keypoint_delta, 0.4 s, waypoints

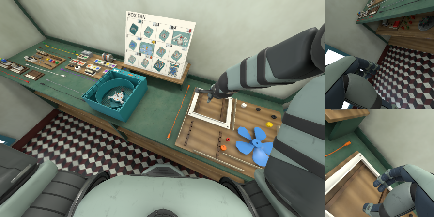R 250 471 368, 0 100 0, 43 0 90, 32, tips 12 17 105, 20 61 105, 5 61 105, -8 34 56. L -583 470 40, 0 100 0, 75 0 -66, 81, tips 13 10 103, 18 -89 104, 3 -89 105, -11 -90 102. Base. Head 2 57. Camera 638, 0 84 54, 100 0 0

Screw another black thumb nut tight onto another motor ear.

R639531515492500500507499503t500500500i500500500m500500499r500500500 L502499501499500499499500499 B500500500 E499500
